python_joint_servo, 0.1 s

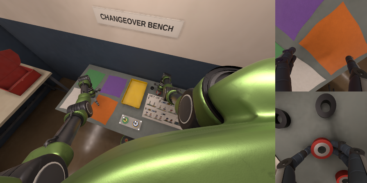R joints 33 28 36 14 -102 19, 463 -441 17, 1 0 -100, 59 -81 0, 47, tips 0 -32 145, 12 32 146, -12 34 146. L joints 0 39 37 0 -116 0, 600 220 123, 0 0 -100, -100 0 0, 126, tips 0 75 145, 12 -74 147, -12 -74 147. Torso joints 845. Base. Head -22 62. Camera 95 -25 981, 43 -17 -88, -37 -93 0
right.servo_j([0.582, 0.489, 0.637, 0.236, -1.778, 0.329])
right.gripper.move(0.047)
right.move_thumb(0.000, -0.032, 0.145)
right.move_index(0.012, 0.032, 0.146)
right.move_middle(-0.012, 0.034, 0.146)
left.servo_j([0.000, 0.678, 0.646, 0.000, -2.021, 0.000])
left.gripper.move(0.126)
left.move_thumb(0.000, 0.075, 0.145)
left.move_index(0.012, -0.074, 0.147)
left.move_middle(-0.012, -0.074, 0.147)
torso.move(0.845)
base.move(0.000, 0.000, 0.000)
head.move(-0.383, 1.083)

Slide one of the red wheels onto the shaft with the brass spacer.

right.servo_j([0.586, 0.419, 0.830, 0.272, -1.848, 0.383])
right.gripper.move(0.032)
right.move_thumb(0.000, -0.019, 0.142)
right.move_index(0.012, 0.022, 0.145)
right.move_middle(-0.012, 0.021, 0.144)
left.servo_j([0.000, 0.675, 0.651, 0.000, -2.024, 0.000])
